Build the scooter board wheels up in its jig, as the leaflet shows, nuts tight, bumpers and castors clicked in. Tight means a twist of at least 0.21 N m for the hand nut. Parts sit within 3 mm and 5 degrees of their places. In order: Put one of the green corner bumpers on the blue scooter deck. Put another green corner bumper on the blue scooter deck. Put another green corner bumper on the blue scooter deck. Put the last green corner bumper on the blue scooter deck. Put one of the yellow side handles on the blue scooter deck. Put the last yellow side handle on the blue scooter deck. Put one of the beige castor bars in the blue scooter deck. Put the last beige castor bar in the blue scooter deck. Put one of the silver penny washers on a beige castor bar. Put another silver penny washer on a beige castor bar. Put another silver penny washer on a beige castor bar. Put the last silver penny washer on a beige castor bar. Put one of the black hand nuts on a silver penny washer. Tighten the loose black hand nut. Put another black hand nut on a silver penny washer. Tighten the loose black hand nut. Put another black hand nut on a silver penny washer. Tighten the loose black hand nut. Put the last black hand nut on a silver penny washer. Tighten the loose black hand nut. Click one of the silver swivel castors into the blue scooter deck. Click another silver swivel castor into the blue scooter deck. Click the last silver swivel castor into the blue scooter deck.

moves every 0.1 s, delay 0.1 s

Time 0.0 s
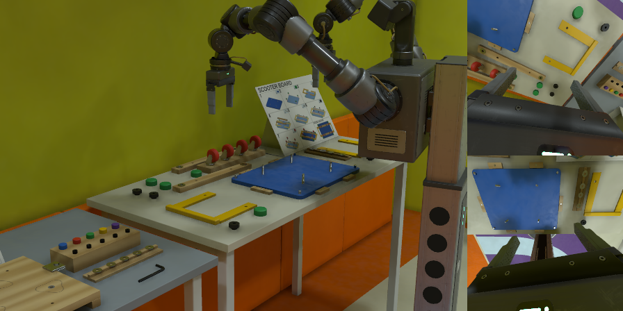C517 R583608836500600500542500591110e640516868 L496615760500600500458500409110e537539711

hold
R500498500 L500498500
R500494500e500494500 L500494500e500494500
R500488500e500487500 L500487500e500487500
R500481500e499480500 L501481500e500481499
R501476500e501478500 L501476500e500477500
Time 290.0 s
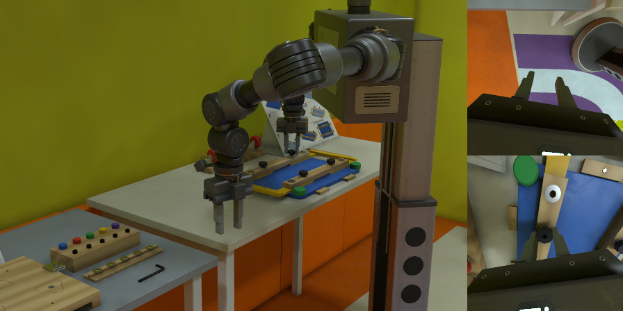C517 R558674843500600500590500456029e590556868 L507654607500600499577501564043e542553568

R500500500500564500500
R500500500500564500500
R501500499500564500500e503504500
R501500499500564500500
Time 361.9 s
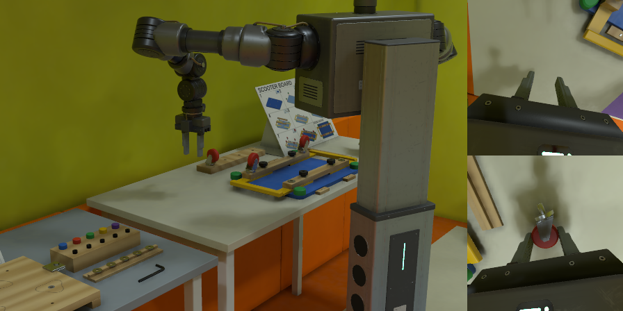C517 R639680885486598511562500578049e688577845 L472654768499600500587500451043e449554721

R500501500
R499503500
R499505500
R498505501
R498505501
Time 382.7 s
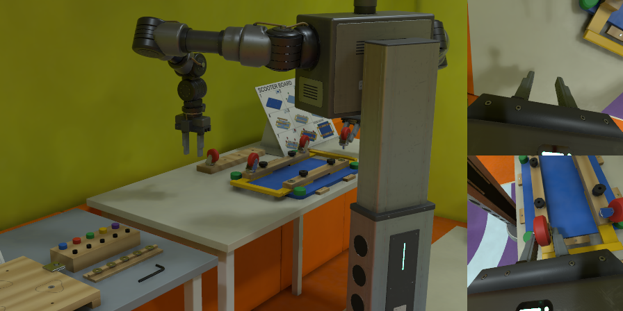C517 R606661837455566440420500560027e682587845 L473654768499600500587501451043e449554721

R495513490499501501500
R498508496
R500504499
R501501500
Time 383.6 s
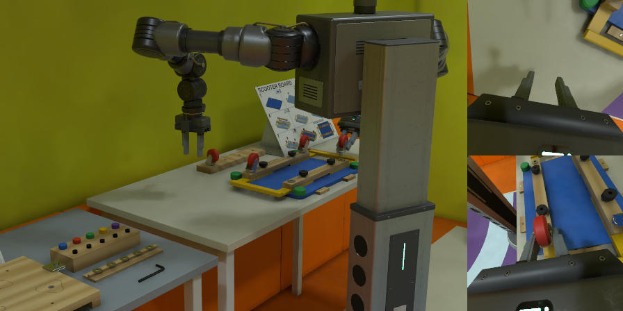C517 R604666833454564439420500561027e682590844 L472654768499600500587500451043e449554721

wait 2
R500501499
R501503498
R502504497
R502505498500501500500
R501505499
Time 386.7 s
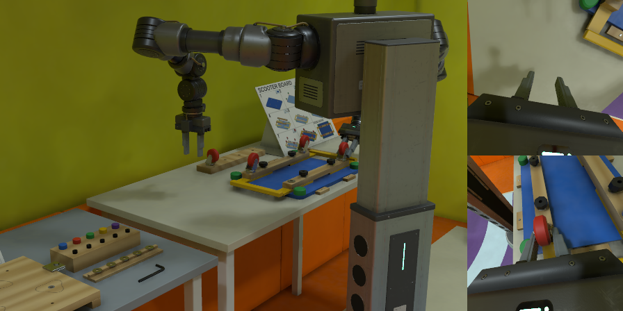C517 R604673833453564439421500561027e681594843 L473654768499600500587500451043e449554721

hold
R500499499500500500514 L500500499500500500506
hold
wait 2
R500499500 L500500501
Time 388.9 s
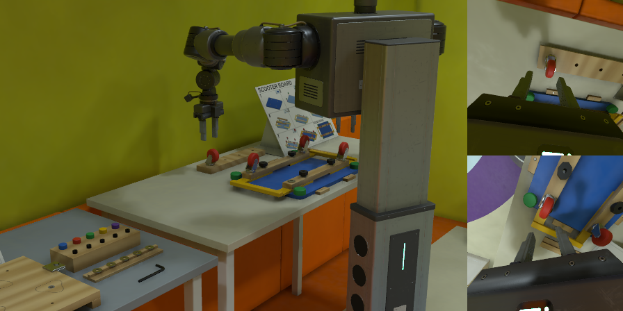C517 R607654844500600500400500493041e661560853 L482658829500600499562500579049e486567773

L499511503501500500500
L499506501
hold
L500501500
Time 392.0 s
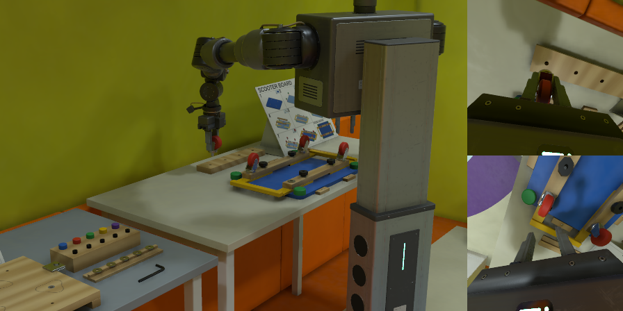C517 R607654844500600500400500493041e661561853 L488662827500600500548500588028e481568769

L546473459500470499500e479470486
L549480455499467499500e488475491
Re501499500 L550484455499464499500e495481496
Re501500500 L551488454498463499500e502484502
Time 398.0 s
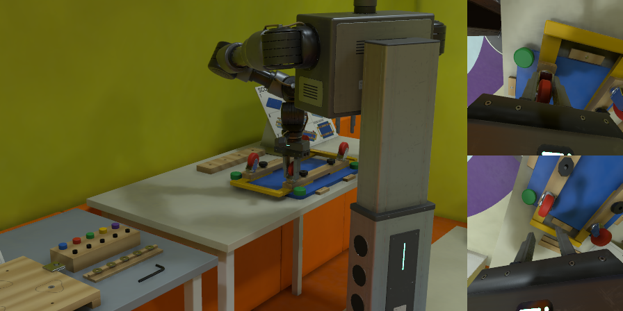C517 R607654844500600500400500493041e661561853 L553674768500600500421500561028e500578780

L500500500500500500540
L500500500500500500540
L500500499500500500540
L500500499500500500533
hold
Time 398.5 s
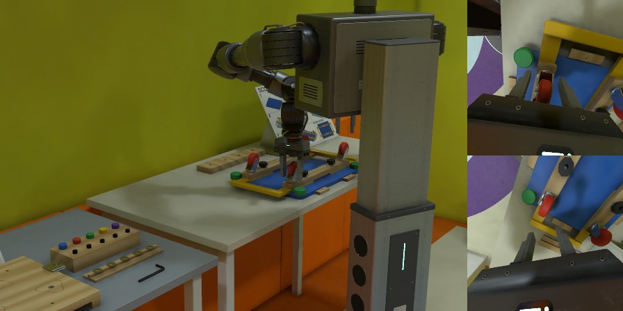C517 R607654844500600500400500493041e661561853 L553674768500600500421500561069e500578780

hold
L500496500
L500488500
L500477500
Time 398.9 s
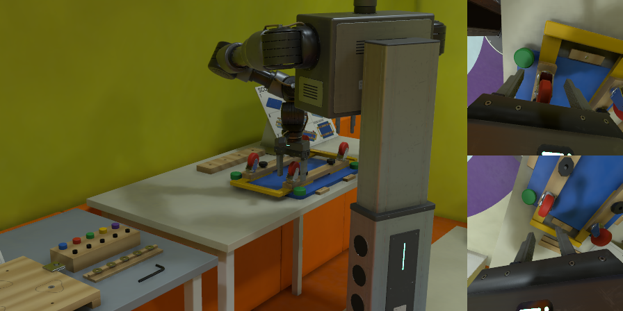C517 R607654844500600500400500493041e661561853 L553673768500600500421500561080e500576780

L500466500
L494458501500498500500
L482456502500493500500
L466461503499485500500
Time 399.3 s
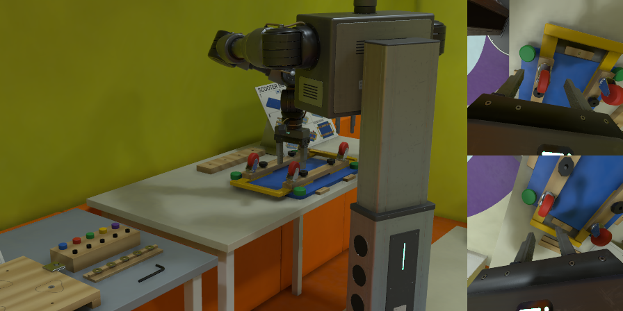C517 R607654844500600500400500493041e661561853 L552659768500600501420500560080e497562781

L452471504499475500500e448465470
L443480504500471500500e442473460
L440483504500474500500e443479453
L441483504500484500500e447480449
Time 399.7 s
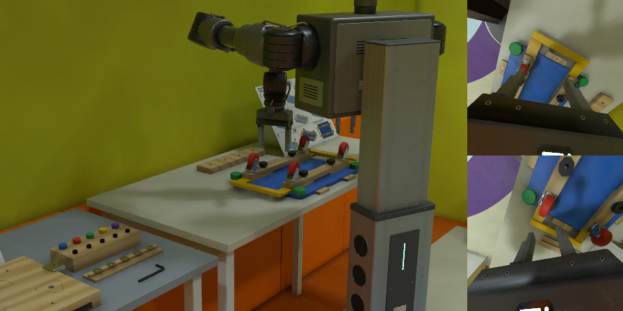C517 R607654844500600500400500493041e661561853 L533648769500600500405500531080e476551765

L442482503500499500500
L443482501500514500500
L444481500500525501500
L448482499500527501500
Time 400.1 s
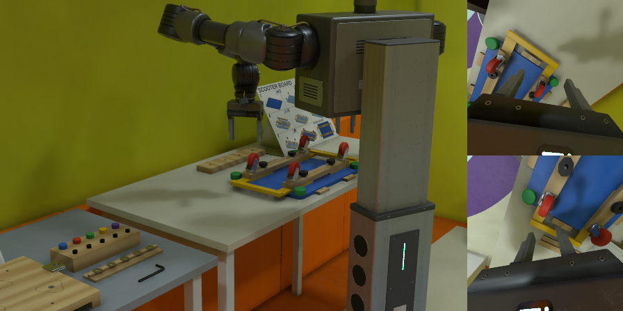C517 R607654844500600500400500493041e661561853 L510640770501600500406501534080e459544743

L455484498500523501500
L464487497499516500500
L474491498500509500500e493493478
L483495499500504501500
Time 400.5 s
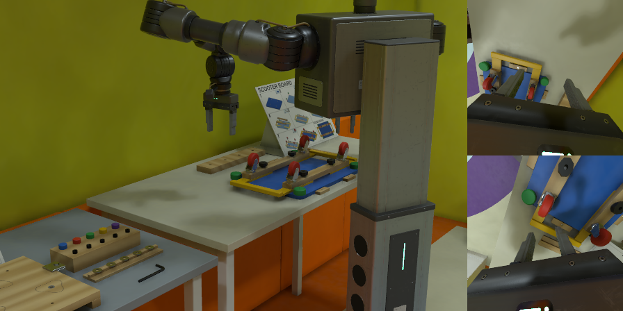C517 R607654844500600500400500493041e661561853 L493635768501600500419501559080e453541729

L491499499
L496501499
hold
hold
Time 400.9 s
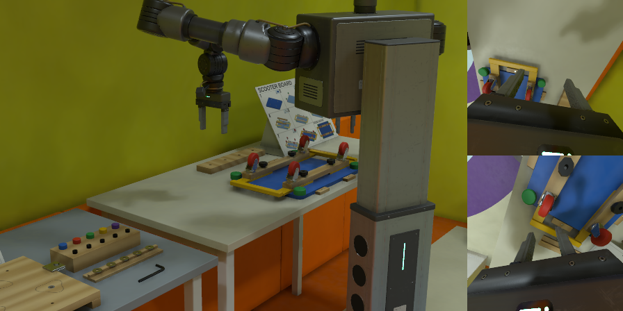C517 R607654844500600500400500493041e661561853 L489634768500600500421500561080e452540727

L500500500
hold
R500500500500500500539
R500493500e500492501
R501484500e500480500
R505472502e507472499
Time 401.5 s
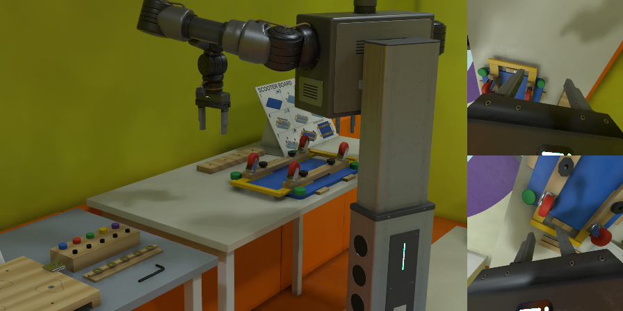C517 R607653844500600500400500493052e661557853 L489634768500600500421500561080e452541727

R511463505e512465496
R523461512e526462493
R536462518e539467489
R546470523e549479486
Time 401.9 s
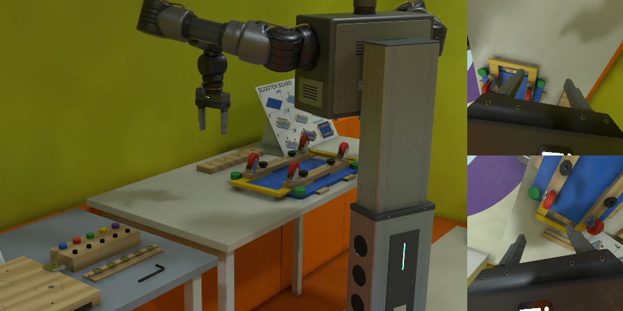C517 R613639848500600501400500493080e671543851 L489634768500600500421500561080e452540727

R552480526e551491484
R553488528e548497483
R552493527e543502483
R545501523e535504485
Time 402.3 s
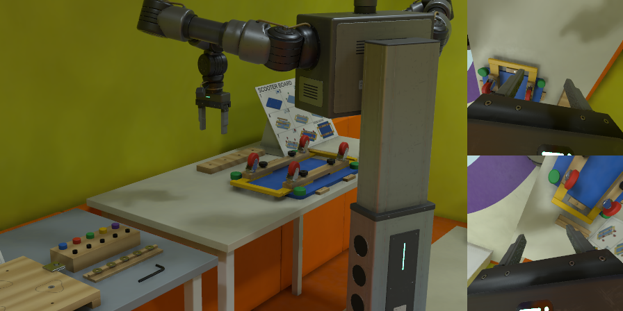C517 R633631858500600500400500493080e690541844 L489634768500600500421500561080e452541727

R537508518
R524513512
R513515507
R505512503
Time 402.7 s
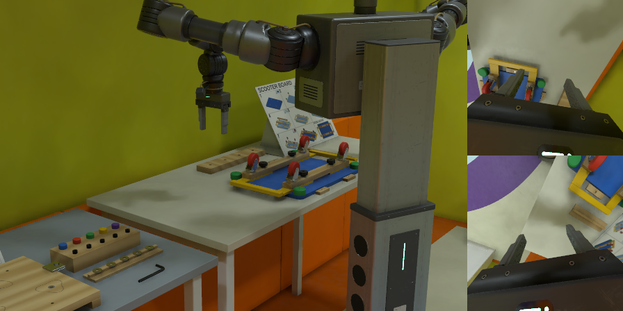C517 R646634865500600500400500493080e698545842 L489634768500600500421500561080e452541727

R501507501
R500503500
hold
hold
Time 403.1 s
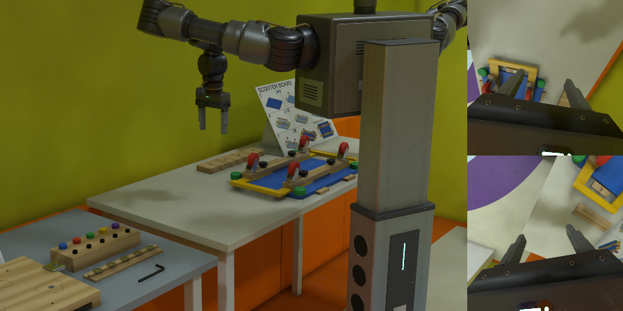C517 R647637866500600500400500492080e698546842 L489634768500600500421500561080e452541727

hold
hold
hold
hold
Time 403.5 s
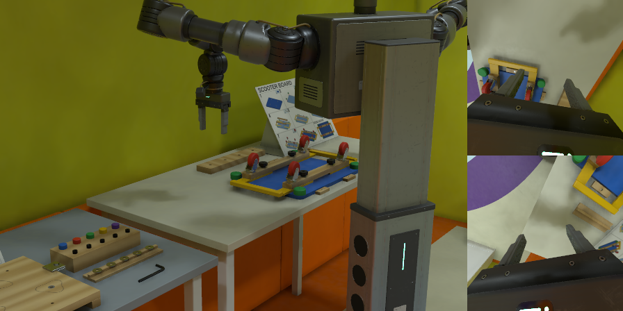C517 R647637866500600500400500493080e698546842 L489634768500600500421500561080e452541727

hold
hold
hold
hold
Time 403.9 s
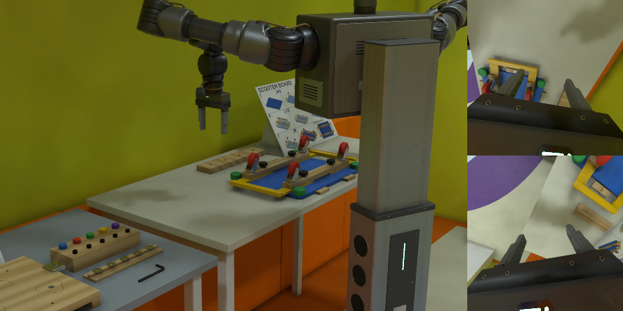C517 R647637865500600500400500493080e698546842 L489634768500600500421500561080e452541727

done
